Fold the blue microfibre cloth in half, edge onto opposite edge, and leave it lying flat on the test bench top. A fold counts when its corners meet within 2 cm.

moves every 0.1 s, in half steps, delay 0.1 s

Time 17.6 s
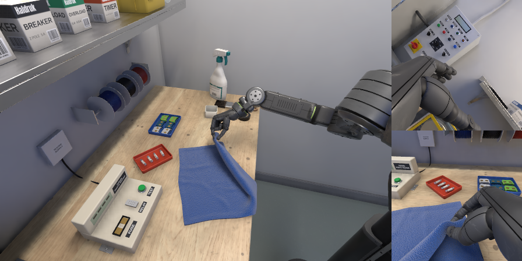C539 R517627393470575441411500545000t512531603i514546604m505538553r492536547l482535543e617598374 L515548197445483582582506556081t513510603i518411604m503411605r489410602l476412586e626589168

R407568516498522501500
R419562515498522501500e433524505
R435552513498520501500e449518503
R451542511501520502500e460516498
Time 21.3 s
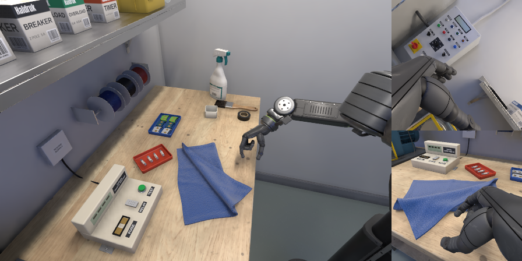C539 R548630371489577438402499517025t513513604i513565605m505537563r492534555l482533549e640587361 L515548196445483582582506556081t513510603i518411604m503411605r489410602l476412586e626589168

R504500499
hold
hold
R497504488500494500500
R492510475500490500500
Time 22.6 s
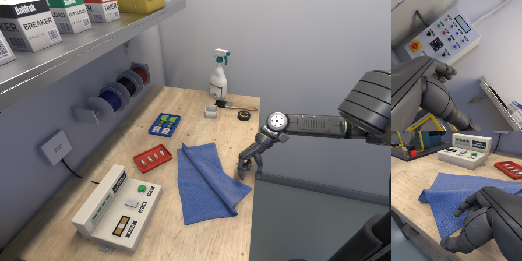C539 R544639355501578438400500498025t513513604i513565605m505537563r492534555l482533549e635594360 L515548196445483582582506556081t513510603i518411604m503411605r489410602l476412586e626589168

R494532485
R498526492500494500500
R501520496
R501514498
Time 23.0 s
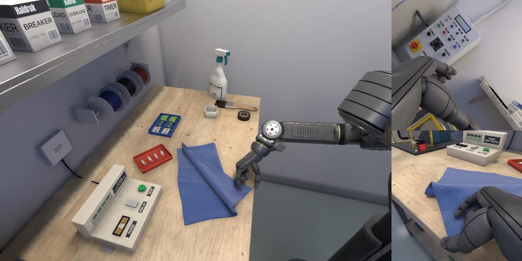C539 R543645351505579439400499491025t513513604i513565605m505537563r492534555l482533549e633597360 L515548196445483582582506556081t513510603i518411604m503411605r489410602l476412586e626589168

R500508500
Ri499501500
R496504499
R491504498
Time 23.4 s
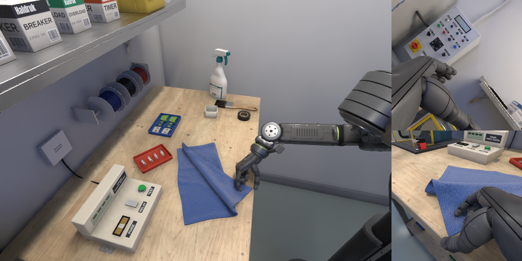C539 R543646351505579438400499491025t513513604i513565605m505537563r492534555l482533549e632598360 L515548196445483582582506556081t513510603i518411604m503411605r489410602l476412586e626589168

hold
Ri499504501
R498504501i498505501
Ri498506501
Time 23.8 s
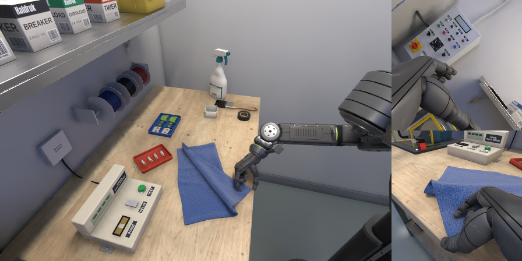C539 R542646351505579438400499490024t513513604i513562605m505537563r492534555l482533549e631598360 L516548196445483582582506556081t513510603i518411604m503411605r489410602l476412586e626589168

Ri498507501
Ri498508501
R498504501t500502500i499500500
R494504500t500508499i500493499m500500499r500500499
R492504500t501513498i501488498m500500497r500500497l501500498
R490504501t501515497i501487497
R490504501t501517497m500500497
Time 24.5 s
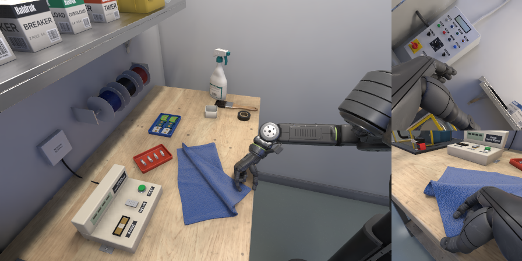C539 R541646350505579439400499490023t513512605i514558605m505537561r492534554l482533549e631598360 L515548196445483582582506556081t513510603i518411604m503411605r489410602l476412586e626589168

R487502499t500518497i500494499m500500497r500500498l500500498
R485502500r500500498
R483500498t499520497m500500497r500500498l500500498
R483500498i500497499r500500498l500501498
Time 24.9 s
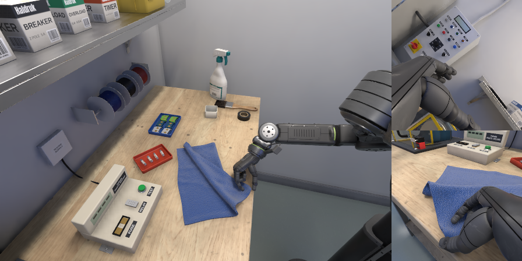C539 R541647350506579439400500490019t514511605i514548603m505537557r492534551l482533546e630599361 L516548196445483582582506556081t513510603i518411604m503411605r489410602l476412586e626589168

R481498499t500523496m500500498r500500498
Rm500500498r500501498l500501498
Rm500500498
R486496502
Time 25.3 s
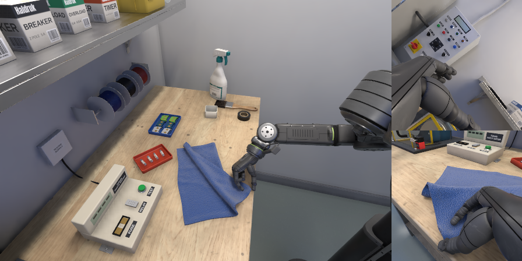C539 R540647350506579439400501490021t514508605i514545602m505537555r492534549l482534544e629599362 L516547196445483582582506556081t513510603i518411604m503411605r489410602l476412586e626589168

R488492501m500501498r499501499l500501499 L494502502
R486484502m500501499
R485474500
R485464498i500500501r500501499
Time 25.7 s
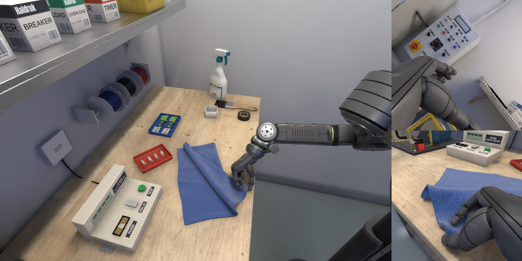C539 R538645350506579439400500491004t514525603i514545602m505538553r491535547l482535543e629599362 L516548196445483582582506556081t513510603i518411604m503411605r489410602l476412586e626589168

R488454495t499501500i499503502
R492456494t499498501i499503502m500500501r500501500l500499501 L504498501
R497470497t499499501i499501501m500499502r500500501
Rt500501501i500499500r500500502
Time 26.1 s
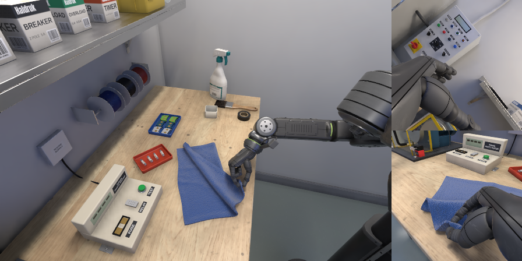C539 R536639349506579439400500490002t513528603i513549604m506538553r492536547l482535543e628598364 L515548196445483582582506556081t513510603i518411604m503411605r489410602l476412586e626589168

Rt500502500i500497499l501500501
Rt500502500m500500501
Rt500502500
R498496501i500498500r500499500
R490476494 L502498501
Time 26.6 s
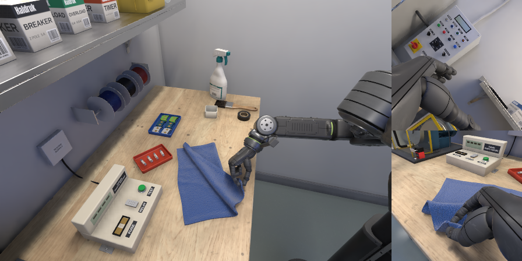C539 R536638349506579439400500491000t513530603i514548604m506537555r492536549l482535544e628597365 L515548196445483582582506556081t513510603i518411604m503411605r489410602l476412586e626589168

R476454488498500501500m500500501
R457432478t500502499i501497499r500500501
R440424468496502501500
R421438457496502501500t500503499
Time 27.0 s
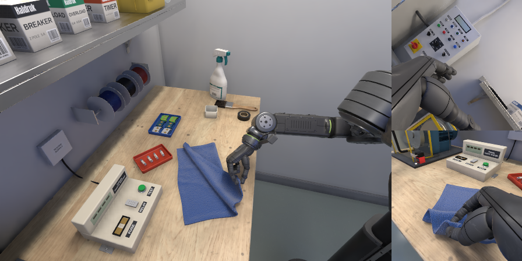C539 R533632347506578438400500490000t513530604i514547604m506537556r492535549l482535544e626597367 L515548196445483582582506556081t513510603i518411604m503411605r489410602l476412586e626589168

R408462449t500504499i500496499
R403496446496502499500t500503500i500497500m500500499r500500499
R404526448496502501500t500504499i500496499
R409552451496502501500t500506498i501495498
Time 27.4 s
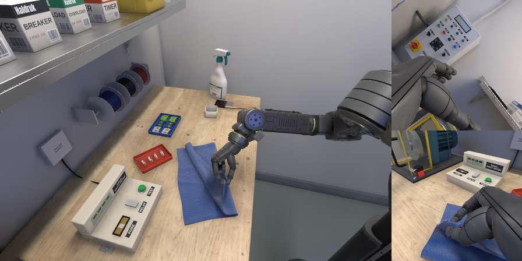C539 R519625340506577437400500491000t513530604i514547604m506537556r492535550l482535544e613601374 L515548196445483582582506556081t513510603i518411604m503411605r489410602l476412586e626589168

R414568454496502501500t500508498i501493498m500501499r500501498l500500499
R425570459t500509497i501492497m500501498
R437568465498502501500t500510497i501491497
R451558471498502501500
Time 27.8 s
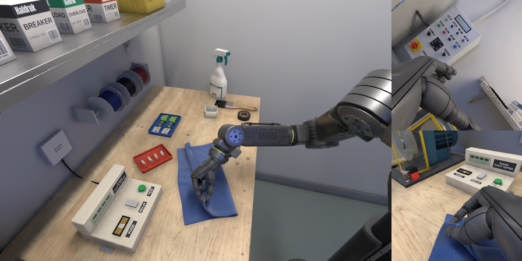C539 R504634332505575435400500492000t513531604i514546604m506538554r492536548l482535544e599608372 L515548196445483582582506556081t513510603i518411604m503411605r489410602l476412586e626589168

R461548477498502501500i502491497l500501499
R471534485498502501500
R480524489
R488514493t500505498i500496498m500500502r500499501l500500501
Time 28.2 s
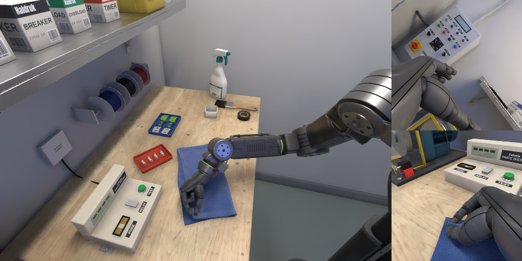C539 R497642328505575434400500493000t513531604i514546605m506538553r492536547l482535543e592612369 L515548196445483582582506556081t513510603i518411604m503411605r489410602l476412586e626589168

Rt500496500i499505500m500500505r500498503l501498504
Rt499490501i498512501m500499508r500498507l501497505
Rt499489501i498512501m500499504l501498505
Ri499509500m500500502
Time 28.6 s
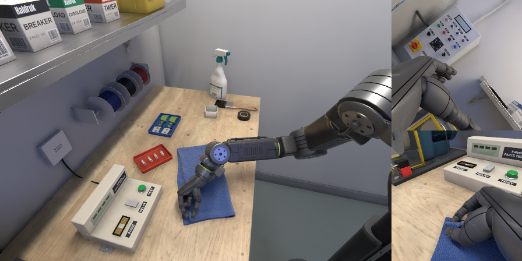C539 R495644327505574433400500493004t513528604i513551605m506537558r492534551l482533546e590613368 L515548196445483582582506556081t513510603i518411604m503411605r489410602l476412586e626589168

Ri500503500m499500502r500500502l500500502
Rt500499500
Rl500500501
R502498501m500500501e500504494
R502496501
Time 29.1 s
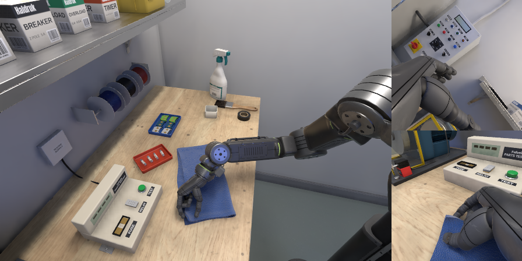C539 R495644327505574433400500493015t512520605i513559606m505537562r492534555l482533550e590613368 L515548196445483582582506556081t513510603i518411604m503411605r489410602l476412586e626589168

R502494501
R502492499
R502486499
R502480501
